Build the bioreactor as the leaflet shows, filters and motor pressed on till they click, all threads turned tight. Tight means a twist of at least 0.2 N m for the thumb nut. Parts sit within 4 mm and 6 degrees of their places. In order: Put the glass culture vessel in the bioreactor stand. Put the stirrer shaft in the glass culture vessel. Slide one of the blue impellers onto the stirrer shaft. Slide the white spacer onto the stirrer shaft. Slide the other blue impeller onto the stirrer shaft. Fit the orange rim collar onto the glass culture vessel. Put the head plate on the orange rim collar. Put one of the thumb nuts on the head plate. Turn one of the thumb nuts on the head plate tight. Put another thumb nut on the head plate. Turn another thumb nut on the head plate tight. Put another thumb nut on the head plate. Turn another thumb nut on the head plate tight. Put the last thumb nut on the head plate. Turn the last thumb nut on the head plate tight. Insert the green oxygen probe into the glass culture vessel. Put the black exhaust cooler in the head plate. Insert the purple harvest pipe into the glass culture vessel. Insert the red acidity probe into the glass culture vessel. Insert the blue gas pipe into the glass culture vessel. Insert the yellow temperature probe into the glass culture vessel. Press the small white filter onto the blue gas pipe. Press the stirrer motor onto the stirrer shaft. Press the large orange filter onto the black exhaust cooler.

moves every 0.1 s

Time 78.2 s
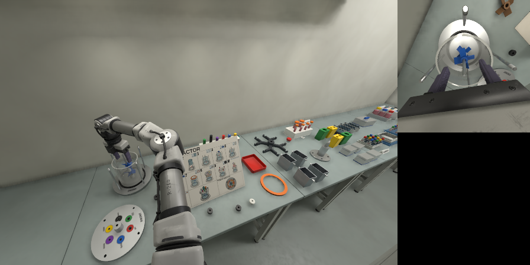C534 R394630376501600503595500468070e470570328

R519455500
R535468500499499500500
R549480499
R559485498499499500500
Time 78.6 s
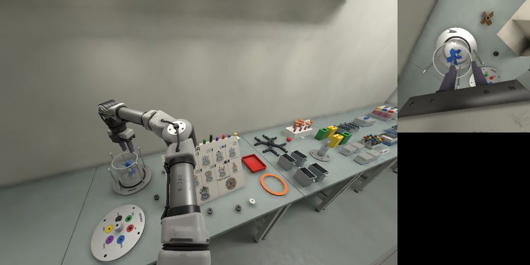C534 R408616376501600503595500469036e484561328

R562485498
R564486498499499500500
R565487498499498500500
R565487498
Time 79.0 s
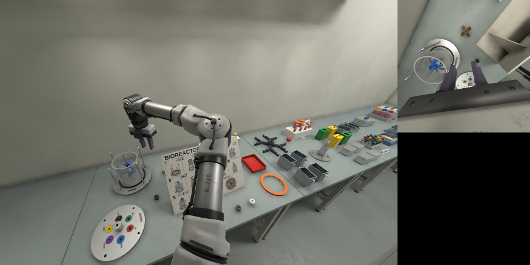C534 R435610375501600503596500471036e509556324

R564486498499499500500e551496481
R561488498499499500500
R558490498499499500500
R558494498499499500500
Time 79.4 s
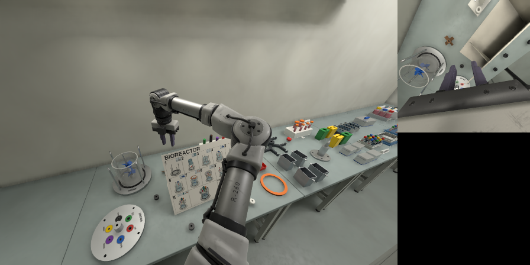C534 R461604374500600502596500472036e529554315

R560498498
R563500498500499500500
R565500499500498500500
R565500498499498500500
